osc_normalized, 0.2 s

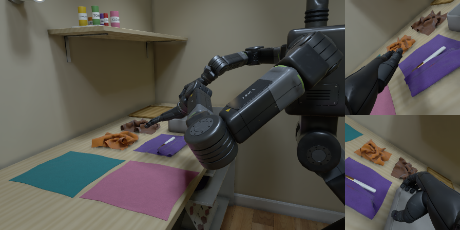R 482 -159 952, 9 14 -99, 100 -2 9, 60, tips 15 9 125, 21 84 126, 4 84 125, -12 85 121, -28 87 110. L 465 96 883, 13 -10 -99, -98 14 -14, 30, tips 56 -103 74, 27 -143 97, 5 -154 102, -17 -144 97, -40 -123 85. Base. Camera 77 939 1191, 40 -89 -24, -91 -41 -2

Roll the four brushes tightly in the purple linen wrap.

[0.000, 0.000, 0.000, 0.000, 0.000, 0.000, -0.24, 0.000, 0.000, 0.000, 0.000, 0.000, 0.000, 0.000, 0.000, 0.000, 0.000, 0.000, 0.000, 0.000, 0.000, 0.000, 0.023, 0.085, 0.066, -0.012, 0.049, -0.036, 0.39, 0.000, 0.000, 0.000, 0.000, 0.000, 0.000, 0.000, 0.000, 0.000, 0.000, 0.000, 0.000, 0.000, 0.000, 0.000, 0.000, 0.000, 0.000]
